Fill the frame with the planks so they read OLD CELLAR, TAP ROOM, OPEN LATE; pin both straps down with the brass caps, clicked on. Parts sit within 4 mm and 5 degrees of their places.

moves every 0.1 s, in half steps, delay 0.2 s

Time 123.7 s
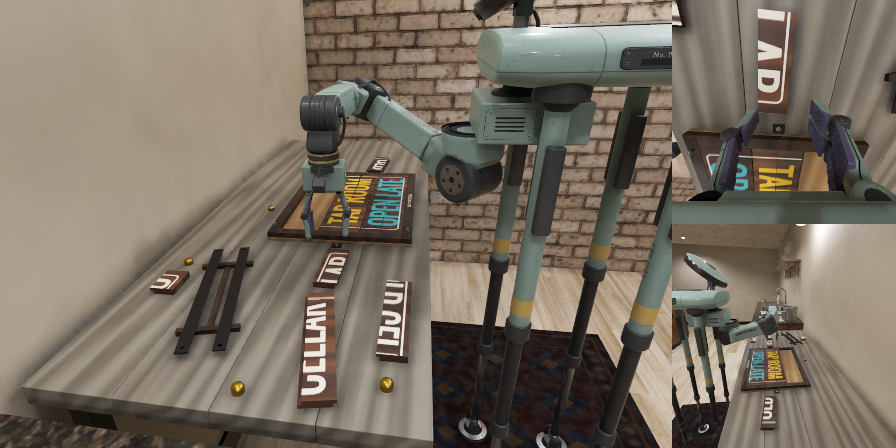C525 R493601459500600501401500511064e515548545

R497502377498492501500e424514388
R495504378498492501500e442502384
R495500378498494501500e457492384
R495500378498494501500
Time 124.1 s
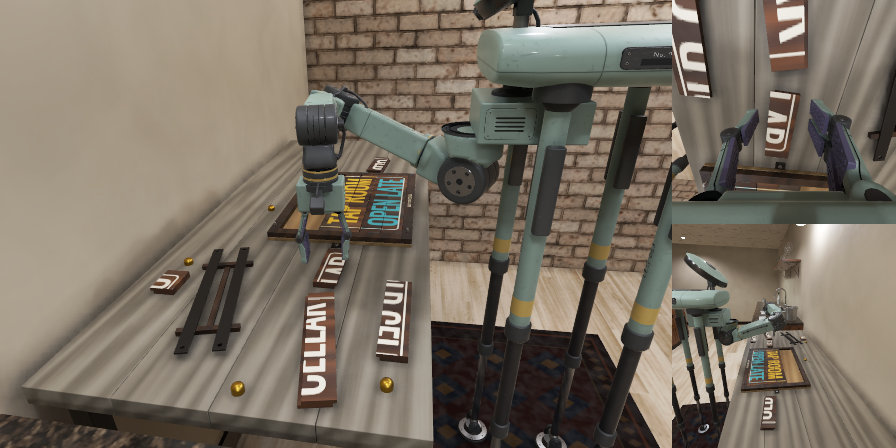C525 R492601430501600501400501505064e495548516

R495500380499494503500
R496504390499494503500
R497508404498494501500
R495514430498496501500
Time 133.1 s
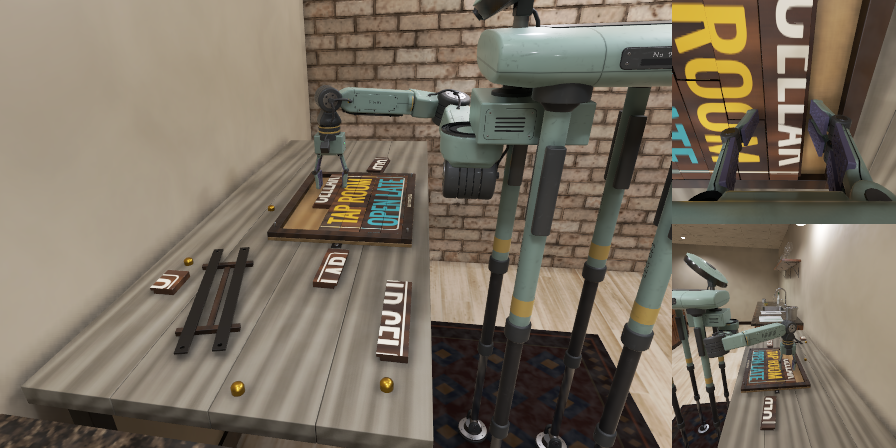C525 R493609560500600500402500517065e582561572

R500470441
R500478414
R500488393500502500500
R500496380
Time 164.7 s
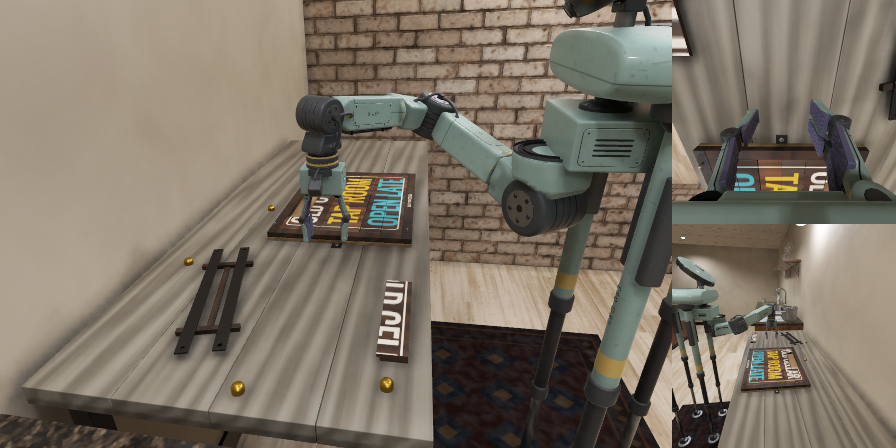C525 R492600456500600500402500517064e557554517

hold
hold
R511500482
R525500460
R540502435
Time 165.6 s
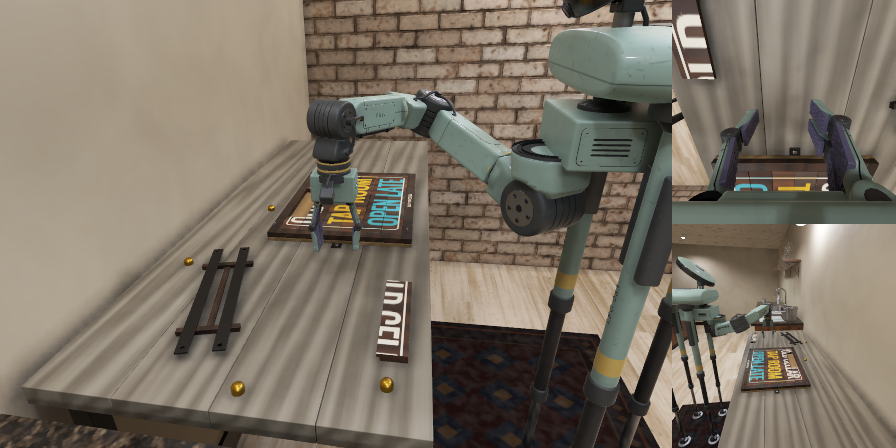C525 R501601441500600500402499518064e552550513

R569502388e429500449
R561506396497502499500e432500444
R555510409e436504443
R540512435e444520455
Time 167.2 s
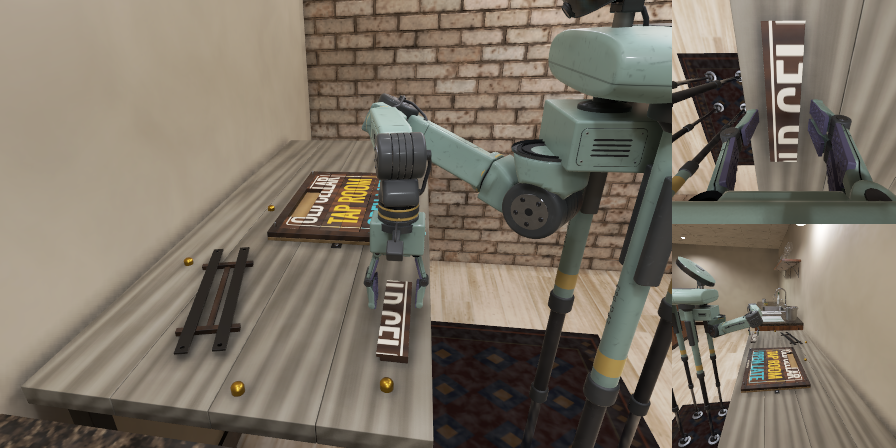C525 R523609405500600500402500518064e530552496

R500512500
hold
R500500500
R500500500500500500474
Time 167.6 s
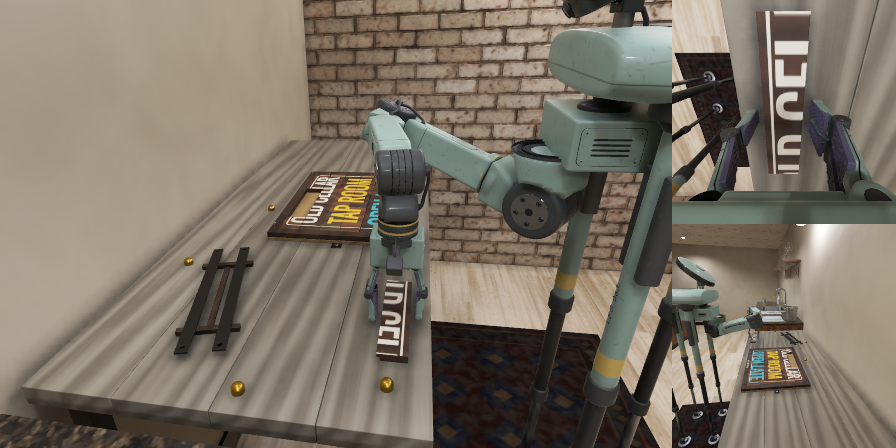C525 R523613405500600500402500518064e530553496

hold
hold
hold
hold
hold
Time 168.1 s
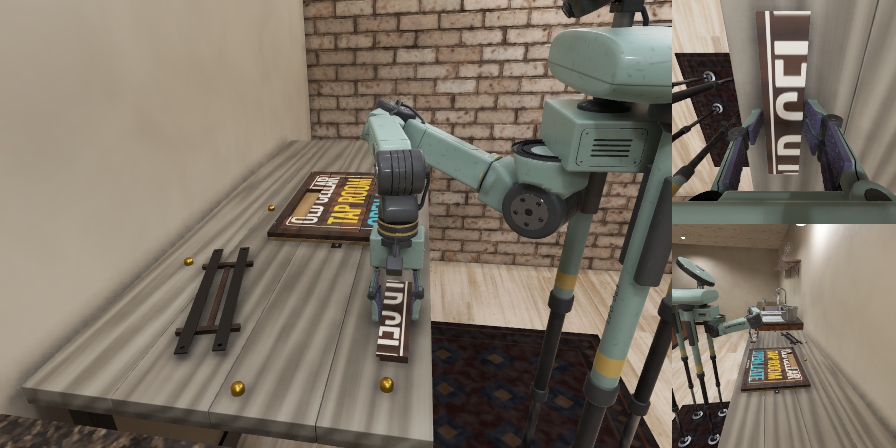C525 R523613405500600500402500518049e530553496

hold
hold
hold
hold
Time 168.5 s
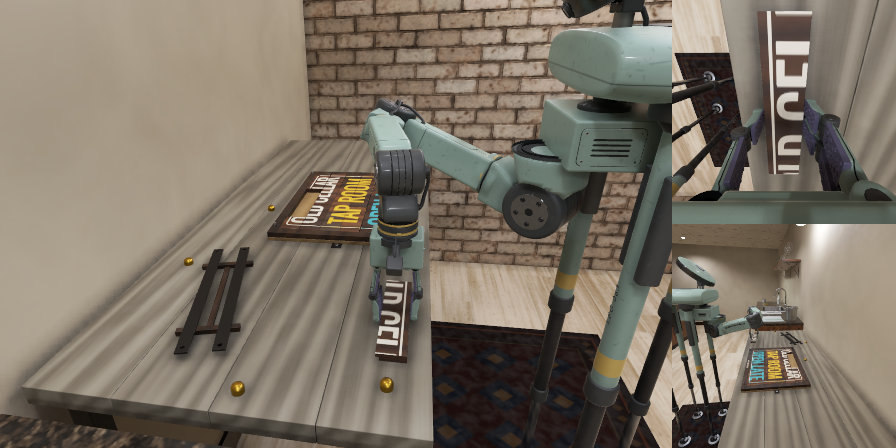C525 R523613405500600500402500518048e530553496

R500480500
R499458503500502500500
R493444519500512500500
R486446540500528500500
R476462569499548498500
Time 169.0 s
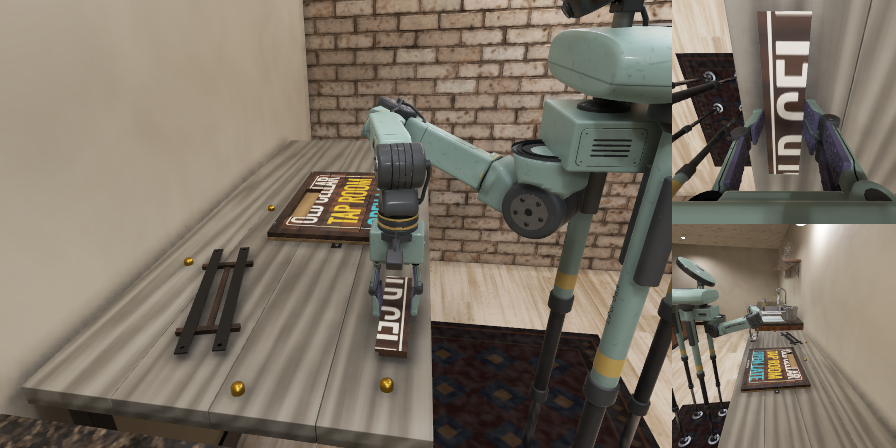C525 R523607406500600500402500520048e532550497

R467476588501562497500
R461488607502574499500
R459496614503580501500
R457500621501584502500
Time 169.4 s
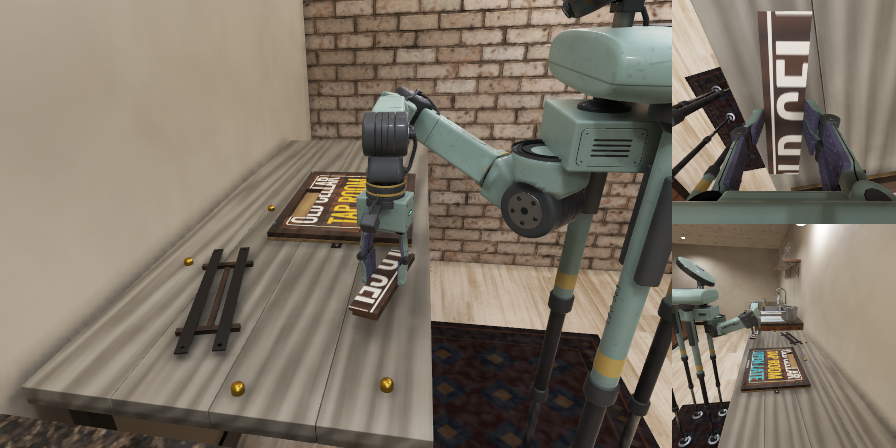C525 R519601418501600499412501548048e542548505

R456500619500584500500
R454500620502584499500
R454500620502586499500
R455500621502586499500
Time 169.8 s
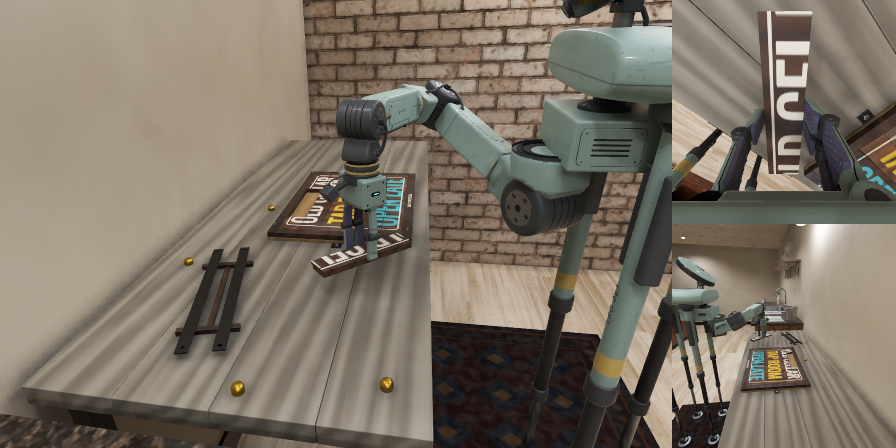C525 R509600446500600499461501592048e565547518

R455500621503586501500e539512517
R456500619503582501500e523528518
R455502621503584501500e519518513
R455500621502586499500
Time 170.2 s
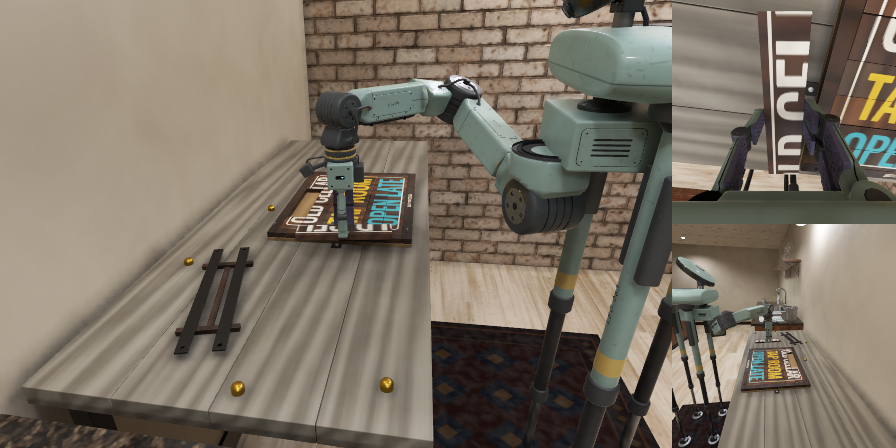C525 R499600470500600499521501598048e574549522

R455500617502584499500
R454500620503586501500
R454500620503584501500
R454500620503584501500
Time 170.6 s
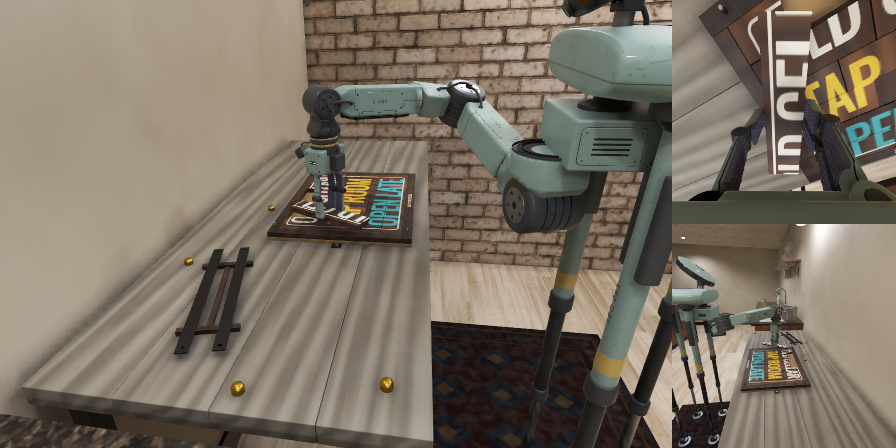C525 R490600496501600499573500568048e576548522

R454500618503582501500
R456506606503576501500
R463510589503566501500
R473516565503548501500
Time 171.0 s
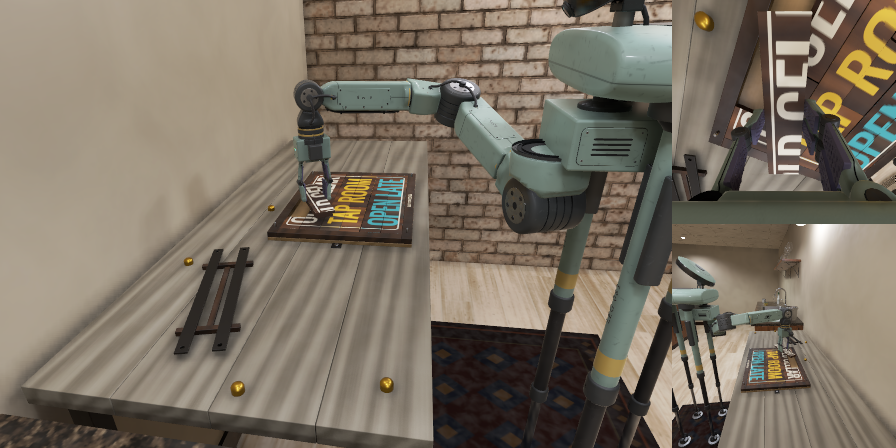C525 R482600518501600499598500521048e572548521

R481520546503532501500
R488520521502516499500
R494514506
R497508499
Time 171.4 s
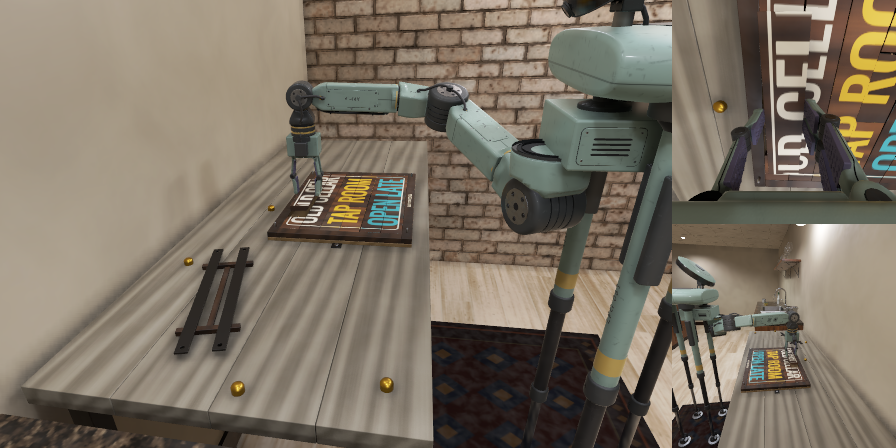C525 R477604533500600500598500483048e565550520

hold
R500502500
R500502500
hold
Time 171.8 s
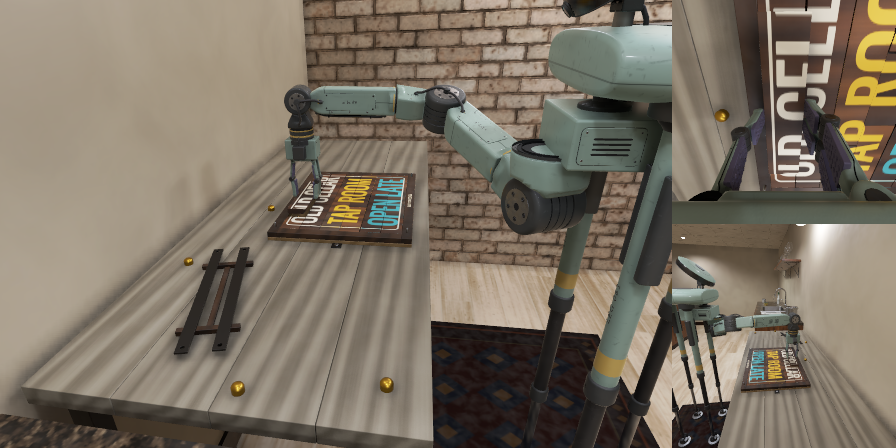C525 R476605533501600500598500482048e565551520

hold
hold
R500502500503498501500
R502504499506498500500
R502508499
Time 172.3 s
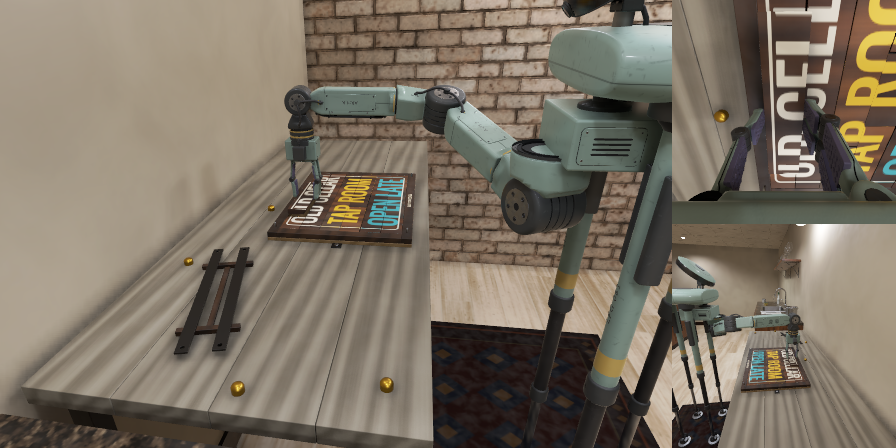C525 R476605534500600500598500482048e565551520

R499508498
R499506496
R498502494
R499504496498500501500
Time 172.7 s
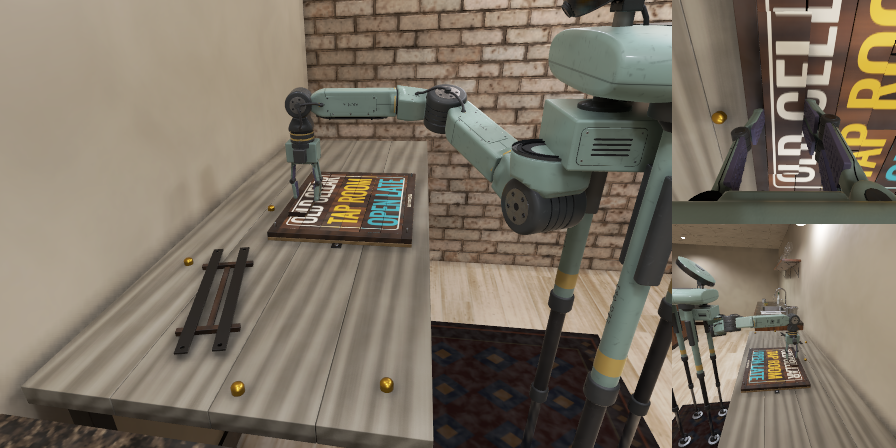C525 R476607533500600503598500483048e565551520

R500506500494500502500
R501506502
R501502502
R499500503
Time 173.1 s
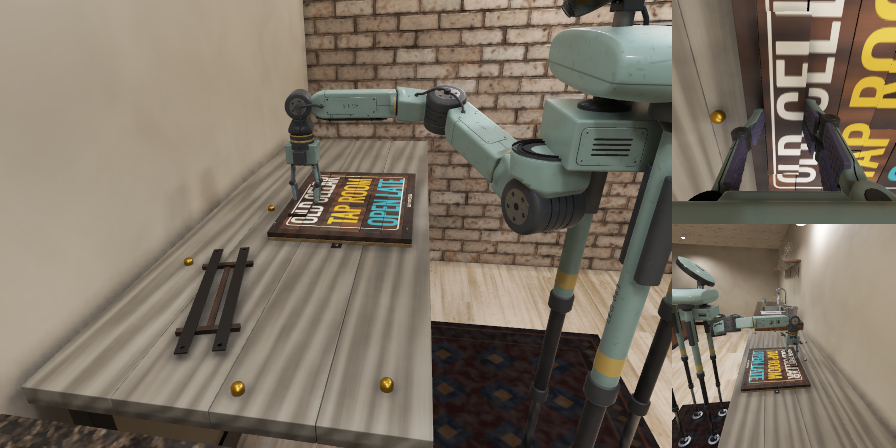C525 R476608533500600500598500483048e566552520

R496500501
R496502501
R498504501
R500504500
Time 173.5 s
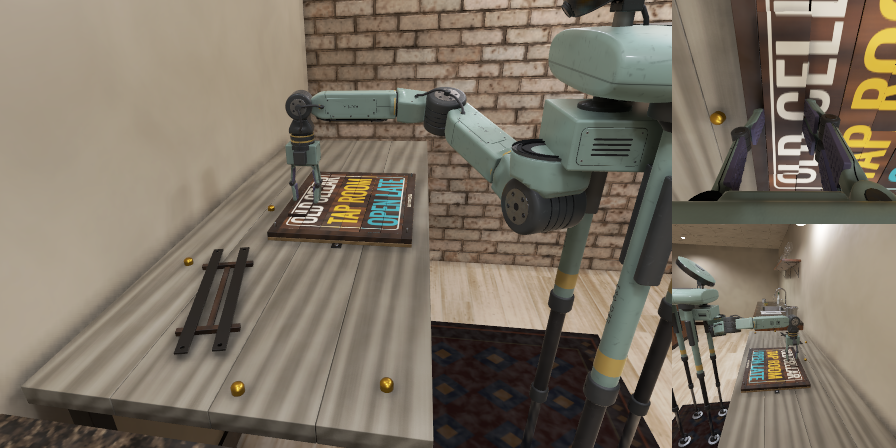C525 R476608533500600500598500483048e565552520

R500504500
hold
hold
hold
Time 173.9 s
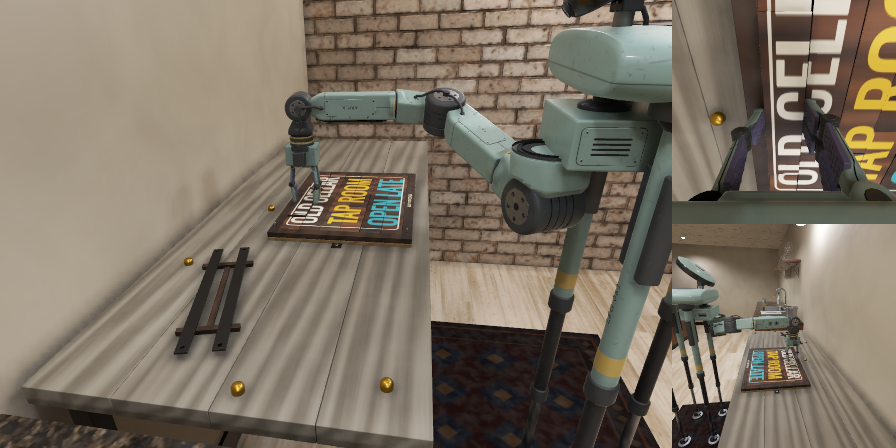C525 R475609533500600500598500483048e565553520

hold
R500502500500500500516
hold
hold
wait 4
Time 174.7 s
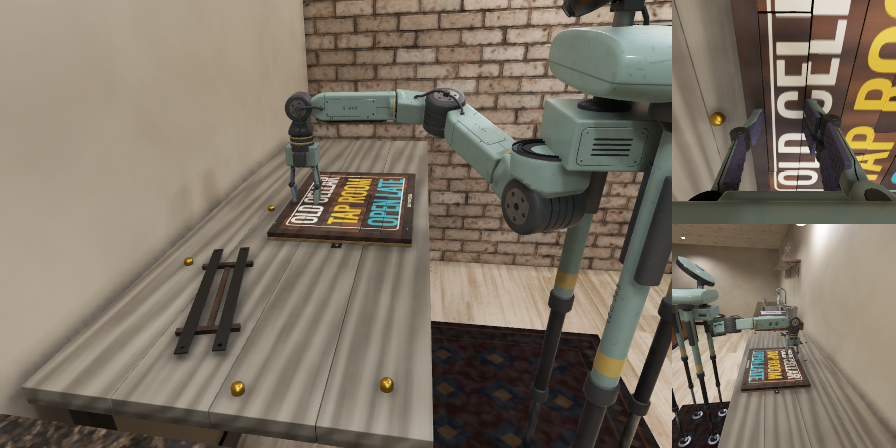C525 R476609533500600500598500483053e565553520

hold
R500492500
R500480500
R496468489500500500474
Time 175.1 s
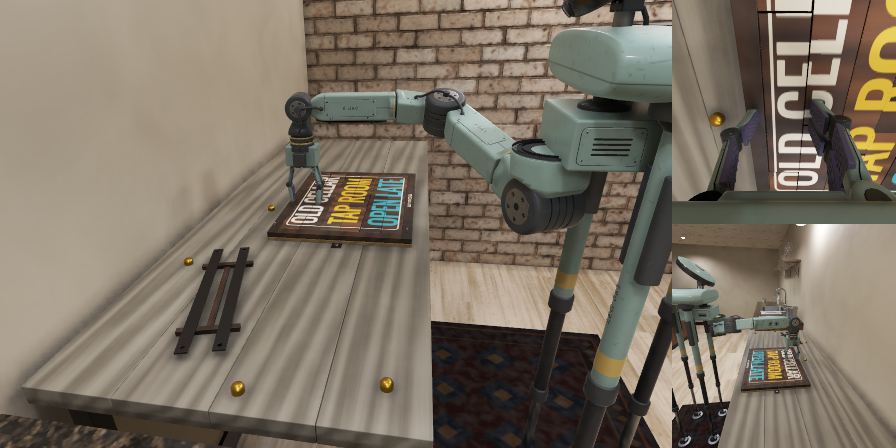C525 R476609533500600500598500483064e565553520

R488464470500498500500
R478470444500496500500
R466480420500494500500
R457490398500494500500
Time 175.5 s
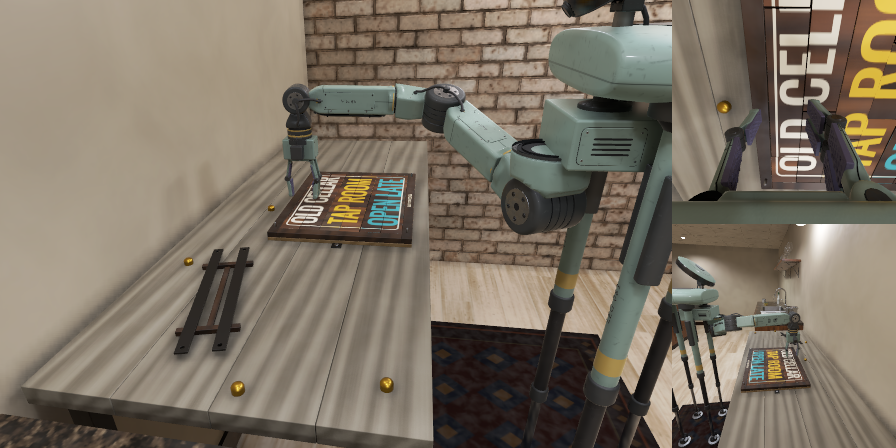C525 R473603527499600500599501484050e563549518

R450496384499492498500
R448500378499492498500
R451500379500492500500
R449500373501492502500
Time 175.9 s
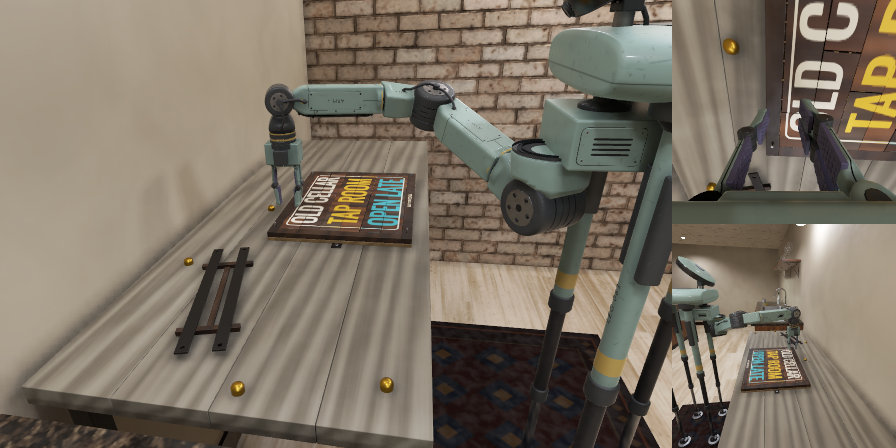C525 R464601505501600500599500489038e553547513

R448498376498492501500
R448500378498490501500e434510450
R448500378500490500500
R450500377500492500500
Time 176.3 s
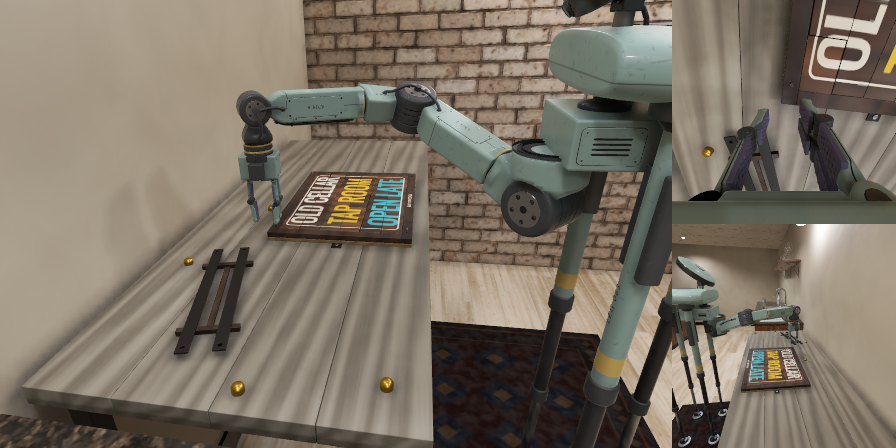C525 R454601482500600500600500494038e544547506

R450500377500492500500
R450502375499492503500
R448502376499492503500
R450502382501492502500
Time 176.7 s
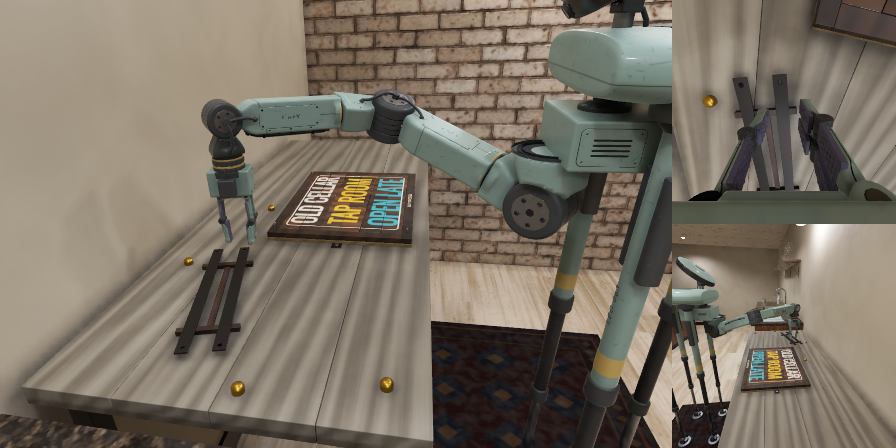C525 R444601457501600500600499501038e529548492

R456506394500492500500
R466512419501494502500
R475516443501496502500
R486518469
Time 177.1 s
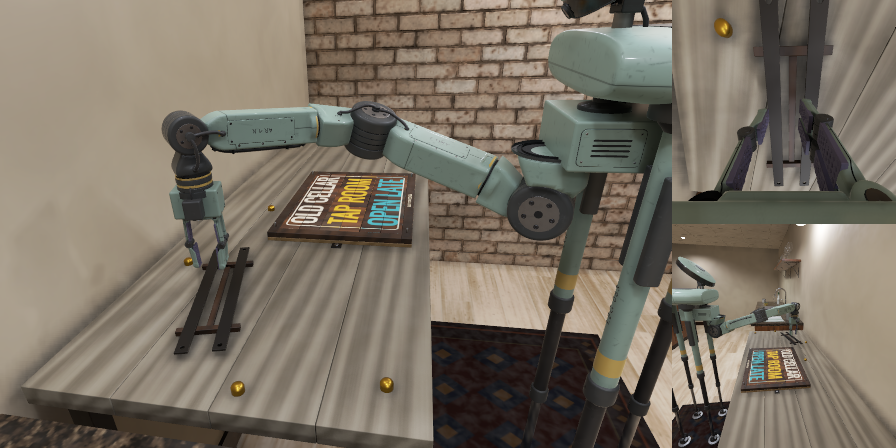C525 R434602432501600500600499507038e515552469

R493516485
R499510498
R501506502
hold
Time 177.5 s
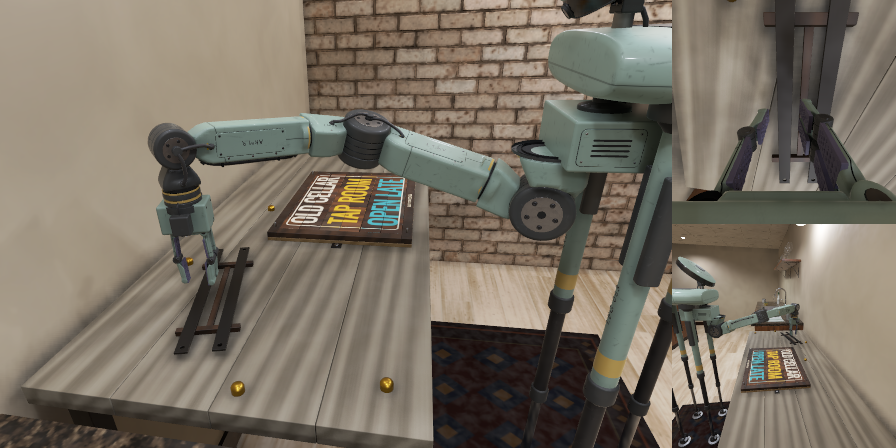C525 R432606427500600501600500507038e513554466

hold
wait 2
R501520497
R501540497
R500542500
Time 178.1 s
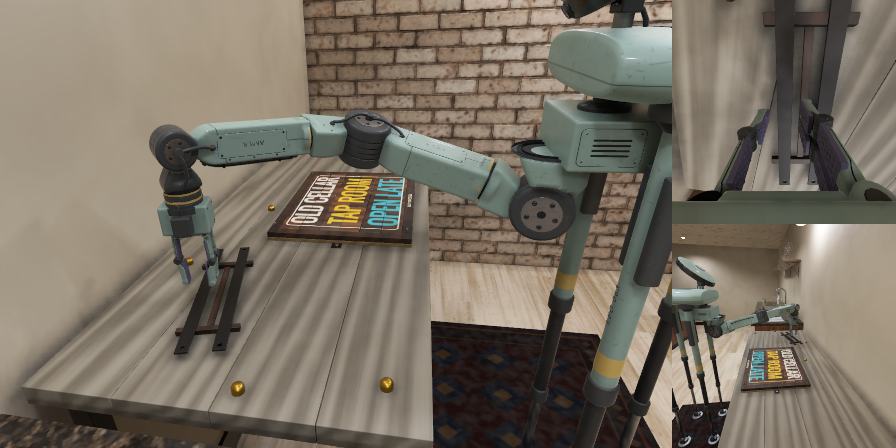C525 R432606428500600500600500507038e513554466

R500528500
R500512500498500501500
hold
hold
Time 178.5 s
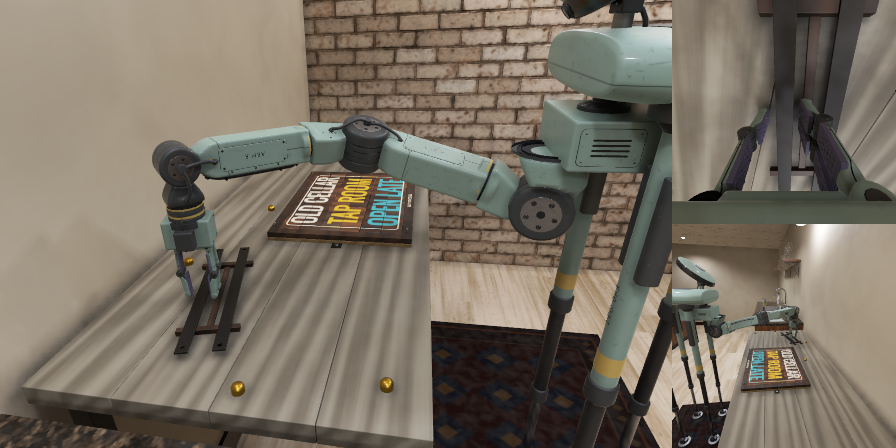C525 R432613427500600500600500507038e513557468

R500500500500500500473
hold
hold
hold
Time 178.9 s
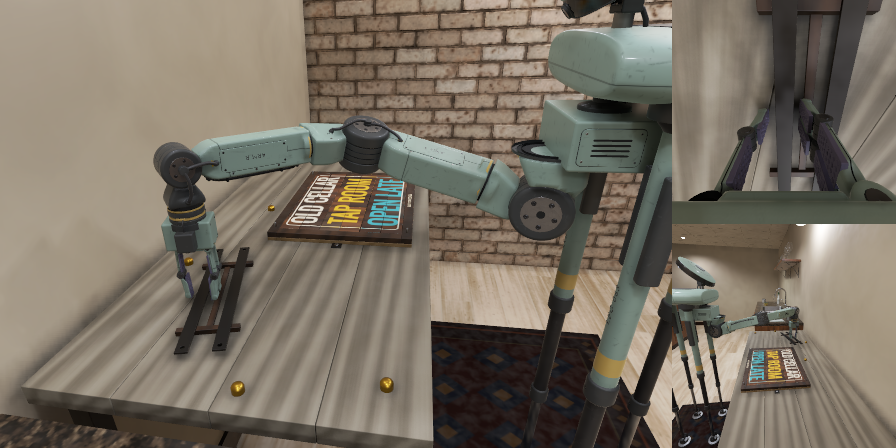C525 R432614427500600500600500507035e513557468

hold
hold
hold
hold
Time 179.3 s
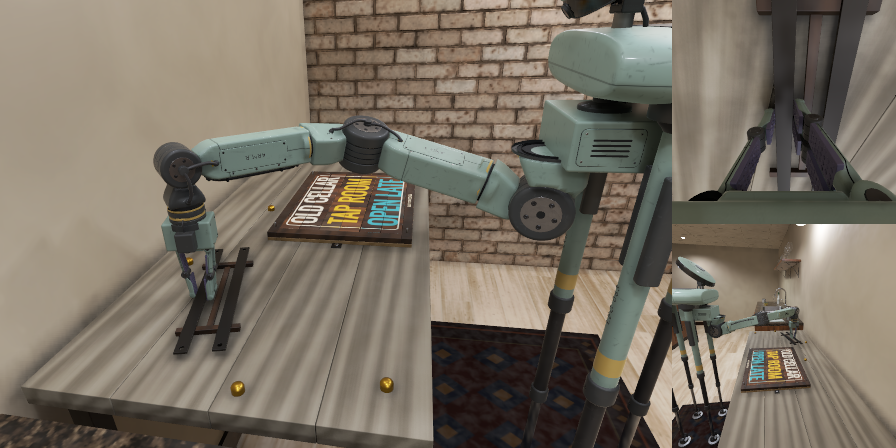C525 R432614427500600500600500507022e513557468

hold
hold
R500480500
R501460504500498500500
R510448518500494500500
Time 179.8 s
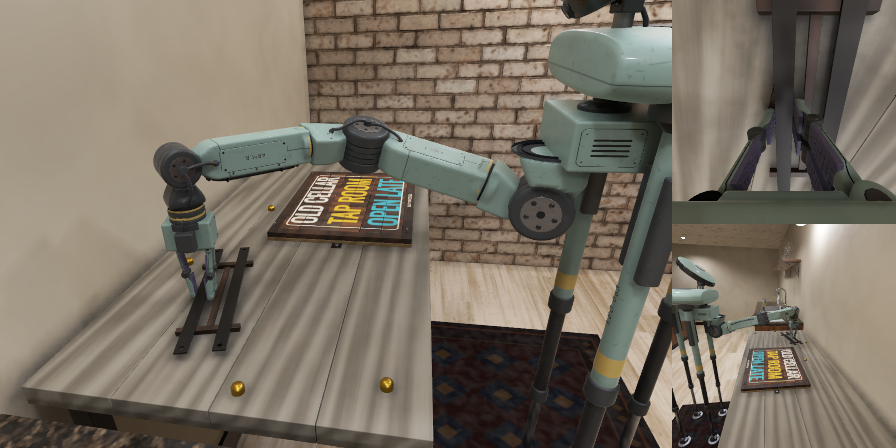C525 R432613427500600500600500507021e513557468

R521448539500490500500
R536460566500486500500
R546474586500482500500
R556488602500476500500
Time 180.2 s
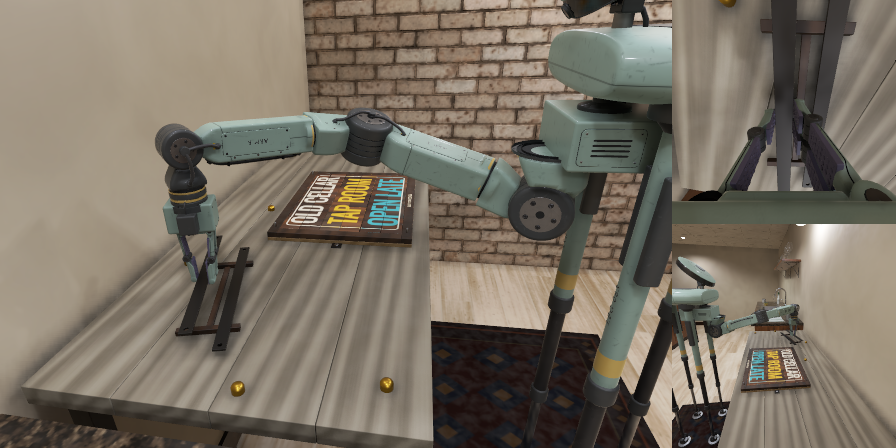C525 R434605431500600500599500511021e515553471

R561494611499474498500
R562498617499472498500
R563500618499472498500
R562500615499472498500
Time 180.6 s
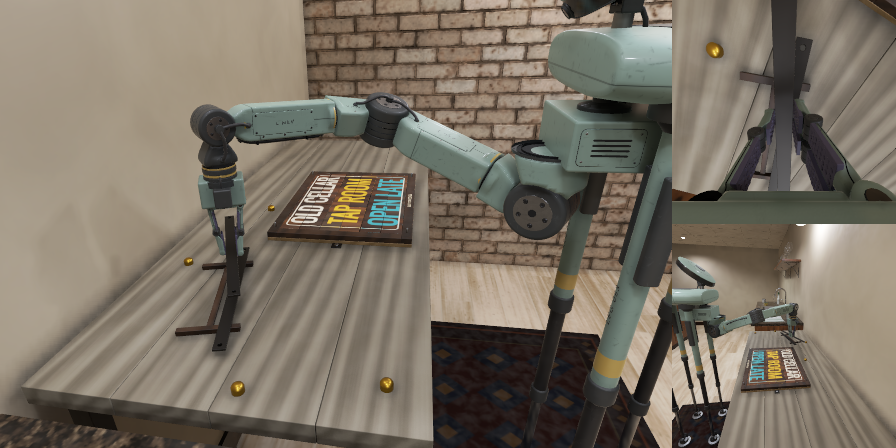C525 R446601454499600500596501529021e531549494

R562500615501474497500
R562500617501474497500
R562500615500474500500
R562498617500472500500
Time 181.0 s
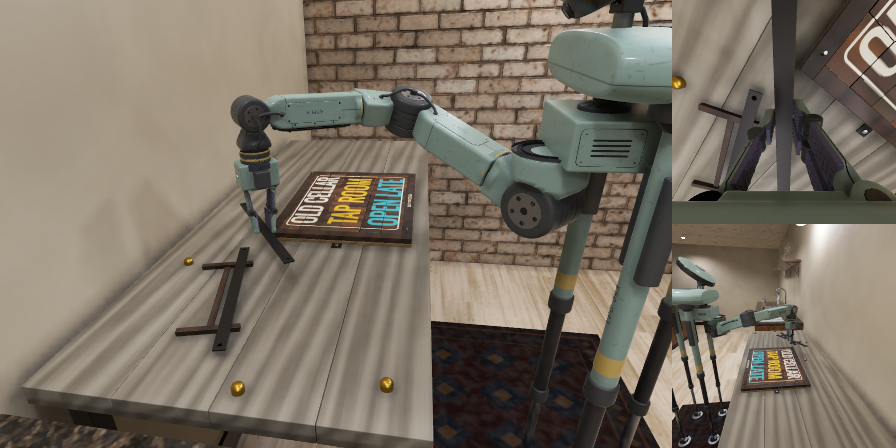C525 R459602478500600500588500548021e547549509

R562498615500474500500
R562498615501474497500e572518540
R562500615501474497500e570518534
R561500613500474500500
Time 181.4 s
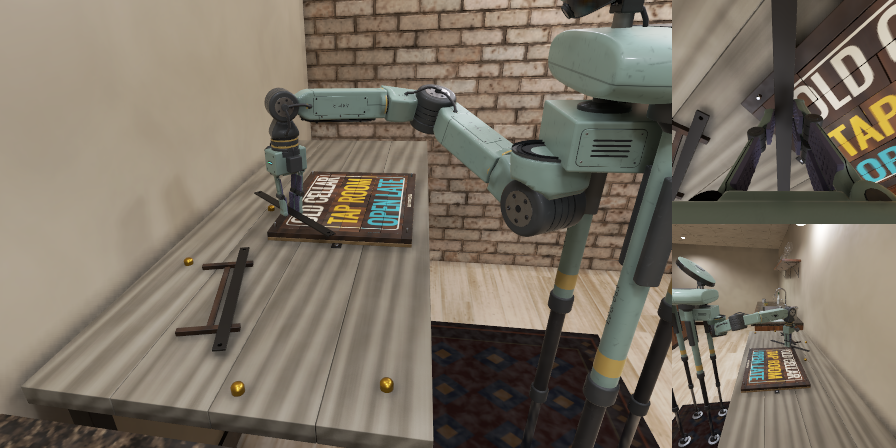C525 R472602502499600500577501564021e563551519

R562498617500472500500
R562498617500472500500
R562500615502474499500
R562500617502474499500
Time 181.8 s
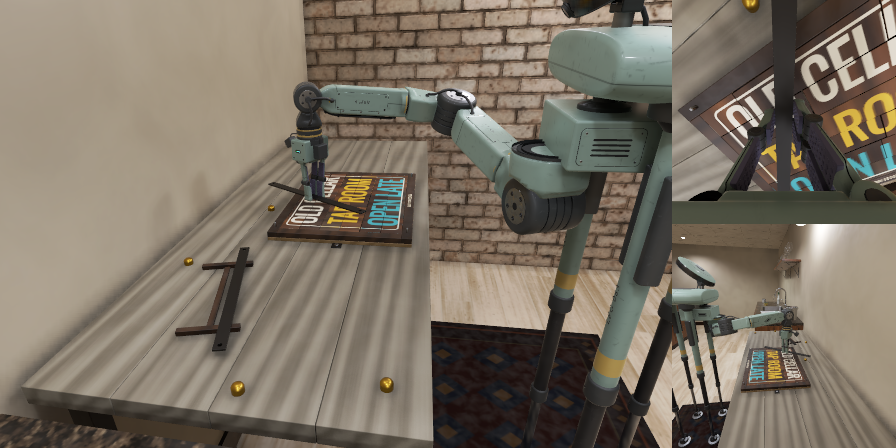C525 R483602523499600499565501576021e573554523

R562498615502472499500
R561498613500474500500
R562498615500474500500
R560500615502474499500
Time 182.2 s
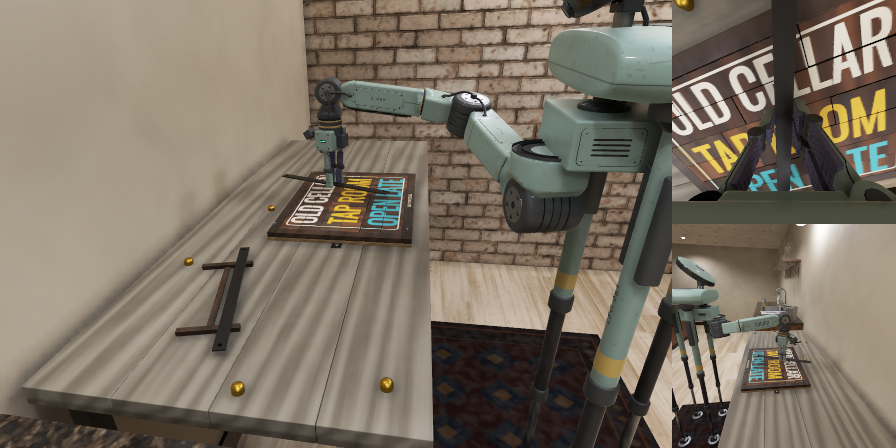C525 R496602547500600500548501588021e583556526

R559500613502474499500
R556504602502476499500
R550508591502478499500
R533512565502484499500
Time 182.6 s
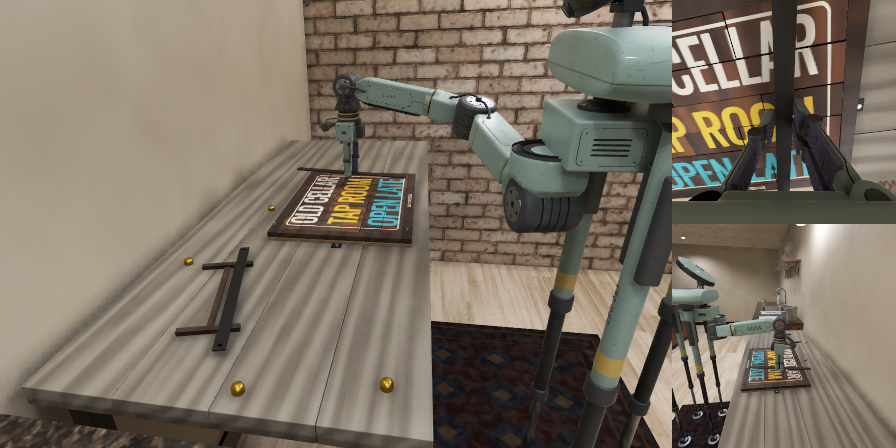C525 R510602573500600499528501596021e585559527

R522514543502490499500
R509514520
R502512506503498501500
R498506501
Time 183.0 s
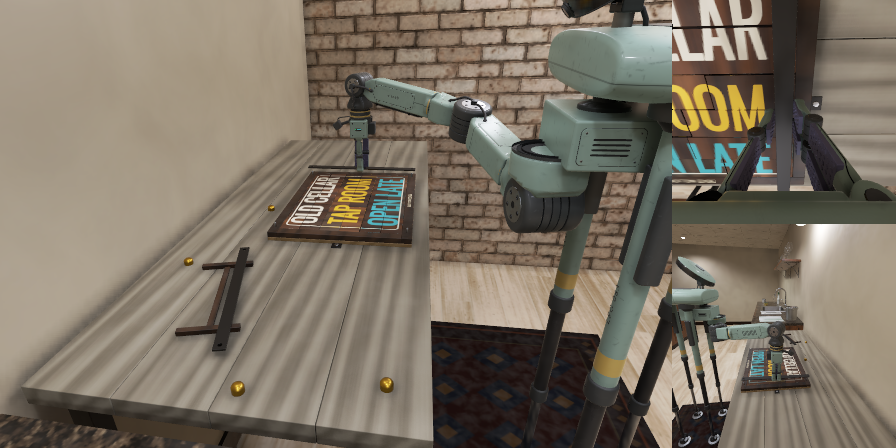C525 R517605586500600499519501598021e584561527

R497502499
hold
hold
R500498500
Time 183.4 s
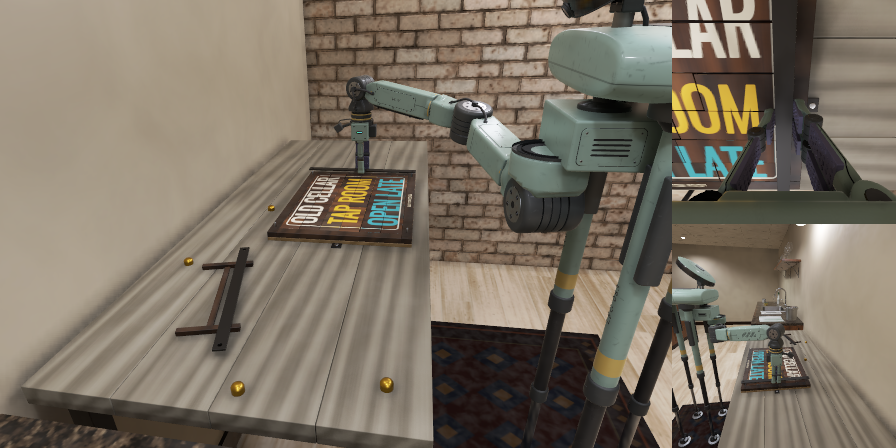C525 R517606586500600500518500598021e584561527

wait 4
R501504502499498498500
R501512502
R500516500500500500500
R500512500
R502504499
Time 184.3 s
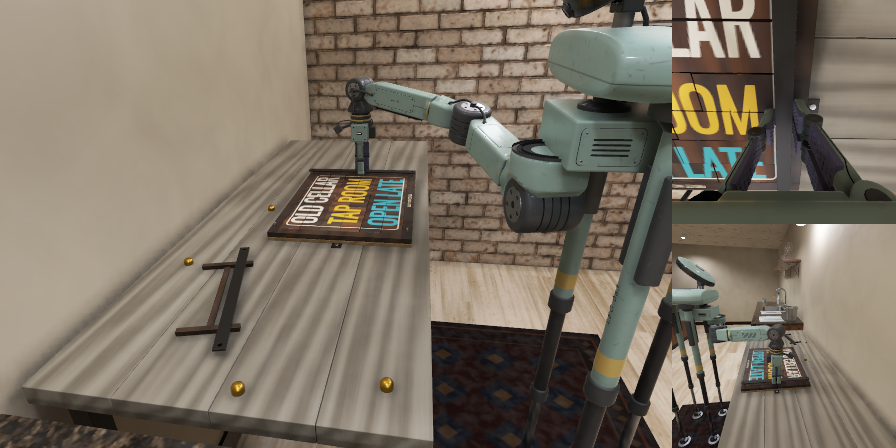C525 R517608586501600500517500599021e584562528

hold
hold
R500500500
R500502500500500500517
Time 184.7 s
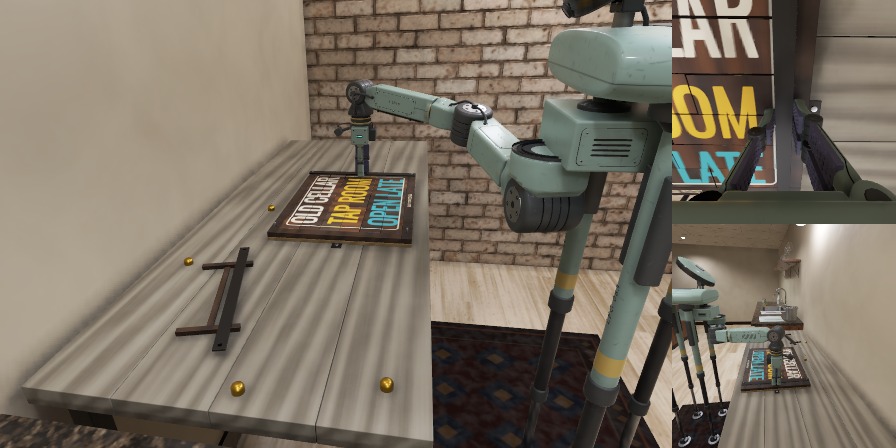C525 R517609586500600500517500598021e585563528

hold
hold
hold
hold
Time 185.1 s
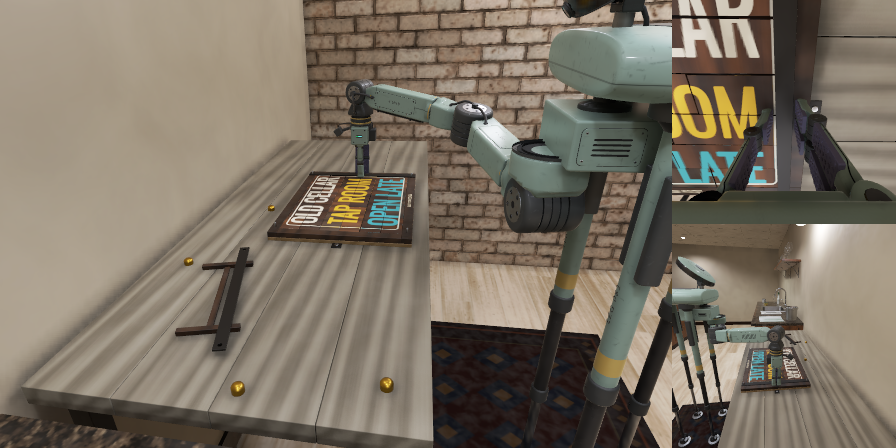C525 R517609586500600500517500598036e585563528

hold
R500500500
R500490500
R499476498
R491466480500504500500
R480466458500510500500
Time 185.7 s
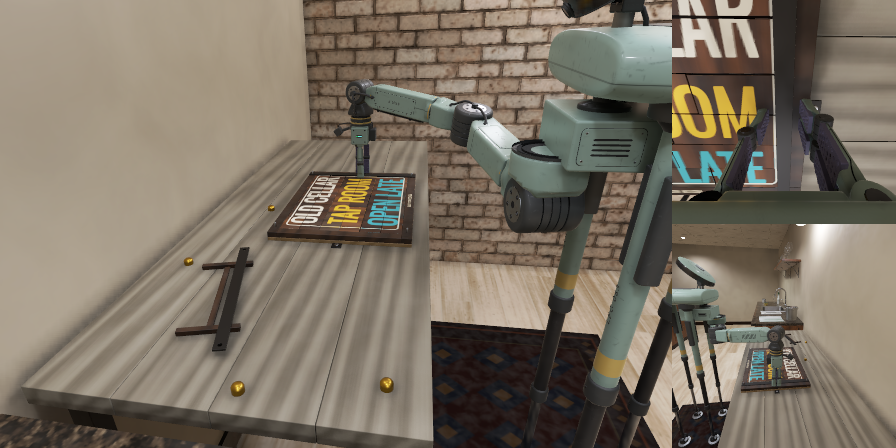C525 R517608586500600500517500598039e584562528

R467476431500518500500
R459484410498522501500
R451492392498526501500
R445496381498528501500
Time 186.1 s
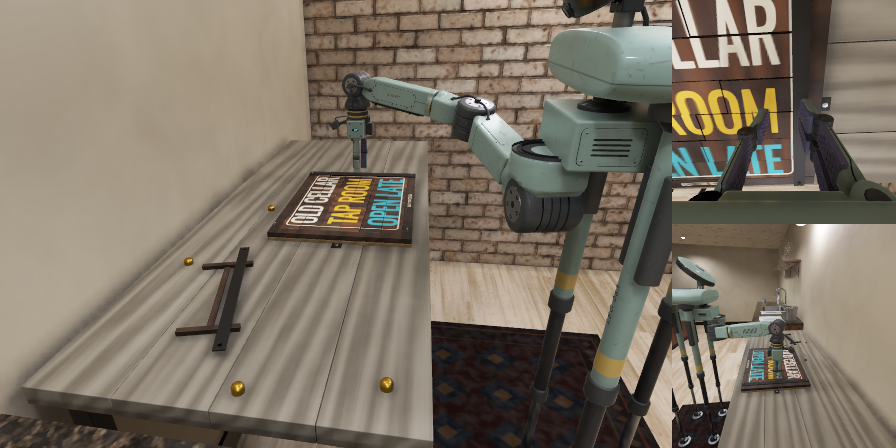C525 R513602578500600500524500597039e586559527

R443500375499530498500
R443500373497530499500
R444500377498530501500
R443500375498530501500
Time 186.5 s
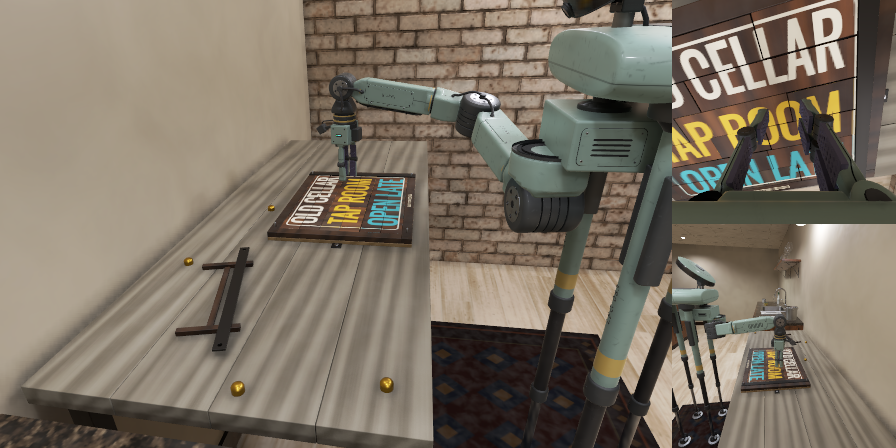C525 R501601551500600501545499589039e586555526

R443500373498530501500
R444500377498530501500
R443500375498530501500
R444500377498530501500e437490480
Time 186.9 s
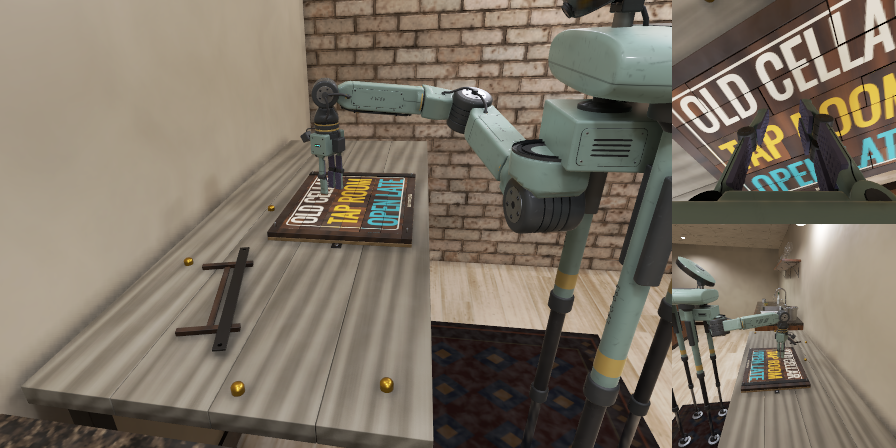C525 R491601529500600500561499579039e581553525

R443498375498530501500
R444500377500530500500
R443500375500530500500
R443500375500530500500
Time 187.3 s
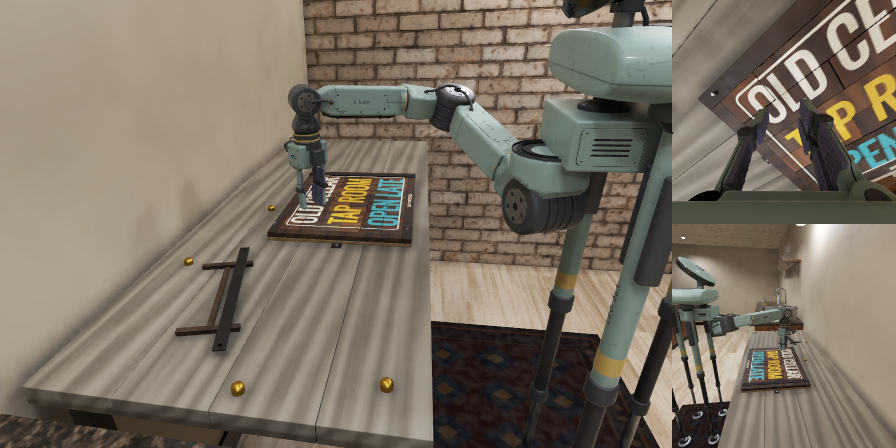C525 R478601500500600500578500562039e564549518

R445498375498530501500e418500455
R445500375498530501500e414518454
R443500373499530503500e413516446
R443500375501530502500e418502434
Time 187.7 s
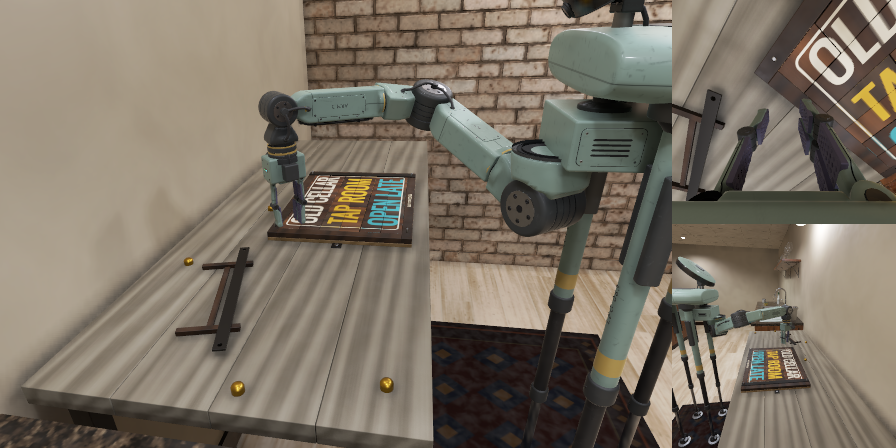C525 R467601474501600500590499544039e547548509

R445500379501530502500
R447500380500530500500
R450504390498526501500
R457508405499522503500
